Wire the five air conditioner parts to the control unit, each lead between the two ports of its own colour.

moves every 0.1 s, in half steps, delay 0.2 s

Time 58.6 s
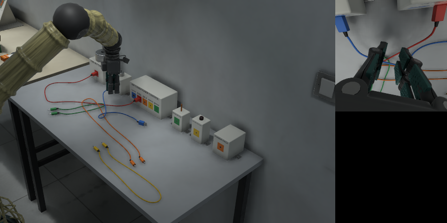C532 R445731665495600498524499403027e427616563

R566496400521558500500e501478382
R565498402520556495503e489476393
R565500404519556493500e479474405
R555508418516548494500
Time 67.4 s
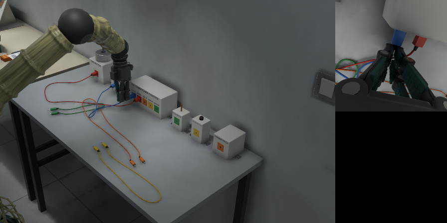C532 R454738663506598483567483428006e428622572

R509500505
R512500510502500499500e506508500
R515500515
R515500513
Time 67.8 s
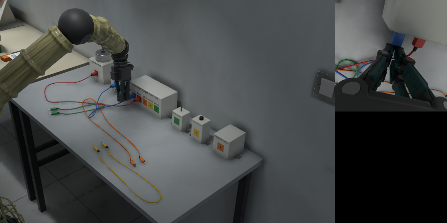C532 R454739664506598483567483428007e429623572

R513500512
R510500509
hold
hold
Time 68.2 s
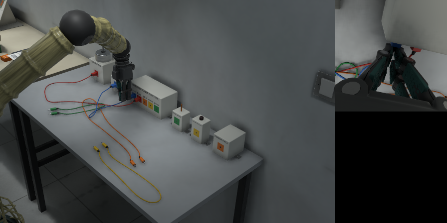C532 R455739665506598483567483428007e429624573

R512500510
R513500512
hold
hold
R507500506
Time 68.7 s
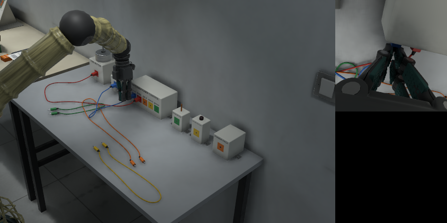C532 R456739665506598483567483428007e429624573

R500500500
R499500498
hold
hold
R498498499500500500513
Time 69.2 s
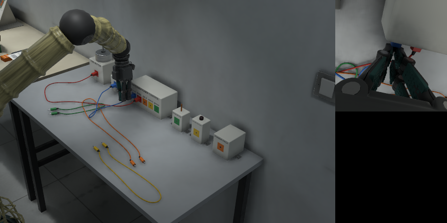C532 R455739665507598484567483428007e429623572

hold
hold
R500500500
R500496500
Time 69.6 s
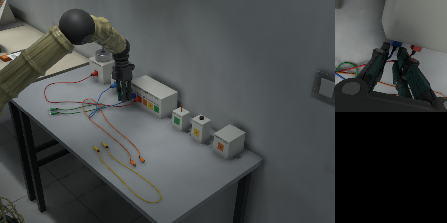C532 R455738665507598484567483428020e429622572

R496488499
R493476494500502500500
R492468485500508500500e496484478
R500470465502520501503e499482460
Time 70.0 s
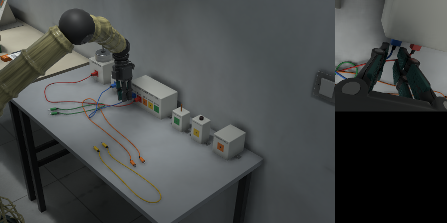C532 R455737664507598484567483427020e428621571

R510480436503534503500e502478440
R519494412503544503503e506478427
R524502401504552501500e505480418
R526506395504556501500e504482414
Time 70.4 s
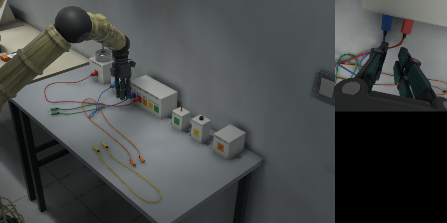C532 R456732654503599485552485416024e428616559

R526506395504556501500e501484411
R528506396504556499504e496484412
R528508396504556499500e492486412
R528506396504556499500e487484415
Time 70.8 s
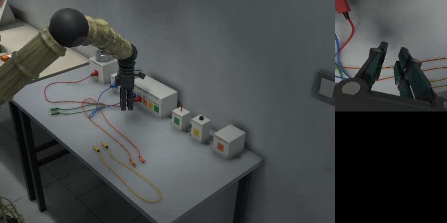C532 R461733631496599489513489401027e428613539

R526506395504556499500e484484418
R528504396503556497504e479484419
R528506396503556497500e476486424
R528506396503556497500e472486430
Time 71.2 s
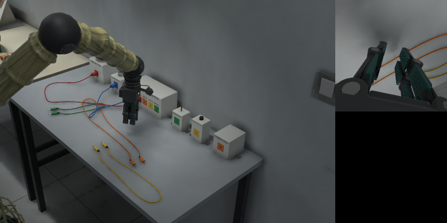C532 R468735608493600496470494405031e425609520

R528506396503556497503e471484435
R525506399501554496505e470484444
R526504403501550496500e470484454
R523504421499542496500e472484467
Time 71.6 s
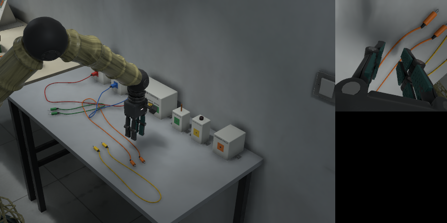C532 R474737584495600502433498426037e419607505

R515502446499528496500
R508500471499516498500
hold
hold
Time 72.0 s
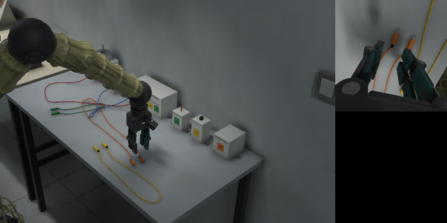C532 R478738569498600504415500447038e414605499

hold
hold
R499510502500500500497
R499524502502500501491
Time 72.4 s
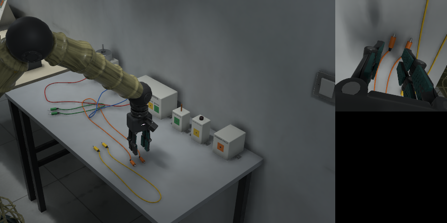C532 R478738568498600503414500448038e414604499

R501538502
R501542502502498501500e526522505
R501534504e522520504
R499522502e513512506
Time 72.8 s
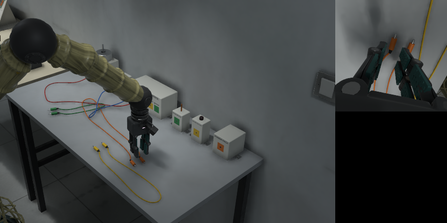C532 R479744569498600504415500448029e418608501

R498512501e507506504
R498506501
R499502502
hold
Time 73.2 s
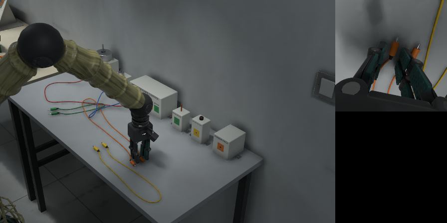C532 R479748569498600504415500448028e420609502

hold
R498502501499500502471
hold
hold
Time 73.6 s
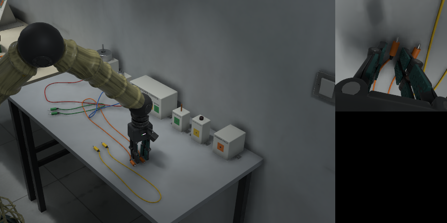C532 R479748569498600504415500448028e420609502

hold
hold
hold
R500492500
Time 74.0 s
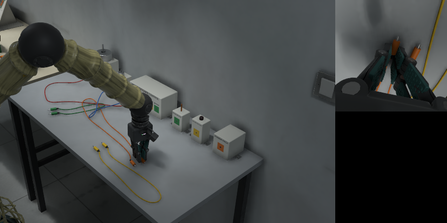C532 R479749569497600504415500448011e420609502

R500480500
R506462500500496500500
R515452498500488500500e487498473
R535458495500470500500e503520461
R559470490500450500500e522540459
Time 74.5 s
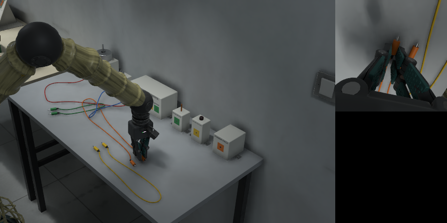C532 R480743569497600504416500446011e418608499

R579482487500436500500e538556463
R589488486500428500500e544564471
R592490485500424500500e545566482
R592488485500424500500e542562491
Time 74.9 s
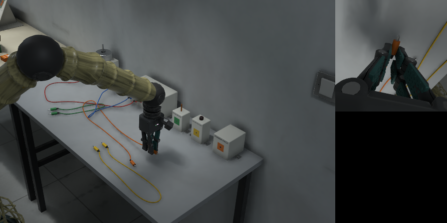C532 R494737567495600503444500417011e425619491

R592488485501424498500e539556501
R592488485501424498500e539552509
R593488487501424498500e538548519
R591490487501424498500e537546525
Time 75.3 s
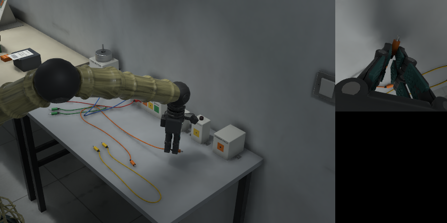C532 R514734563494600500499500400011e434633490

R587492487501428498500e533542530
R579496492501436498500e532538534
R565504500499450498500e527532537
R548516507499468498500
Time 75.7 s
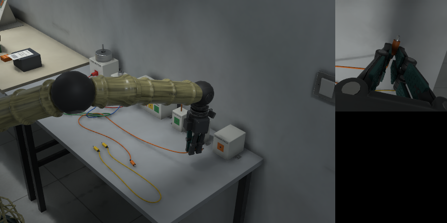C532 R534733559495600498551501414011e442642497

R534528514501484498500
R522532519501494498500
R512528516
R507516510
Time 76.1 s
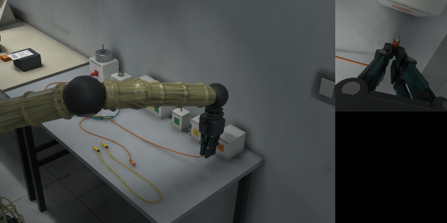C532 R544737560496600497568500427011e447648504

R503506505
hold
hold
hold
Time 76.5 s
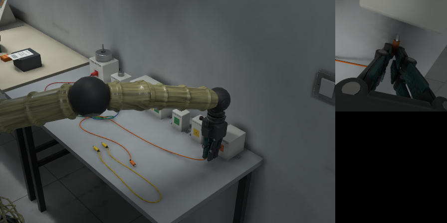C532 R546741562496600496568500427011e448649506

hold
hold
R498498501
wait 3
R500494506
R501490511499500502500
R506488516498500501500
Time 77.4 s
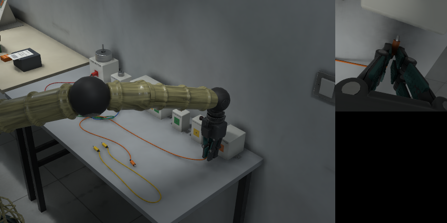C532 R546741562496600496568500427011e448649507

R509490521498500501500
R512494522
R514498516
R511498512
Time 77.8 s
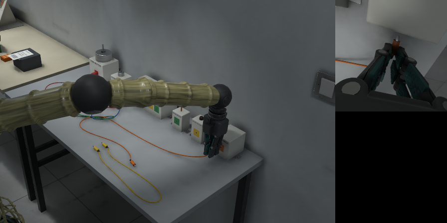C532 R547739566495600495568500427011e449650513

R506500508
R505500505
hold
hold
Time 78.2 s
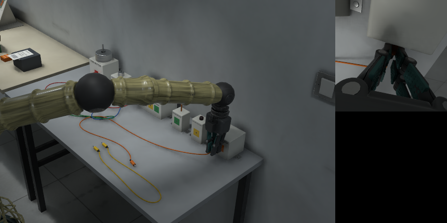C532 R549738568495600495568500427011e450651515

R508500509
R511500512
R515500515
R516500517
hold
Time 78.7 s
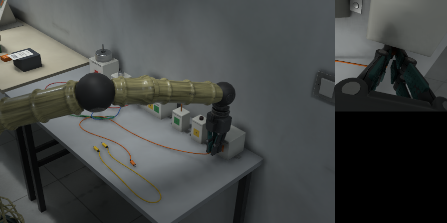C532 R550738568494600495568500427011e451652517

hold
R509498511
hold
R507498510
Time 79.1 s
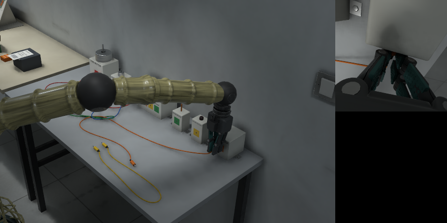C532 R550739569493600494568500427011e451652518

R503498505
R498498499
R496498499e497500480
hold
hold
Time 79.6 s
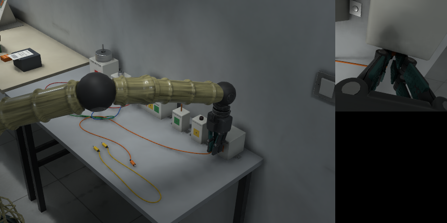C532 R550739569495600495568500427011e450652516

R498498501500498500512
hold
hold
R498498501
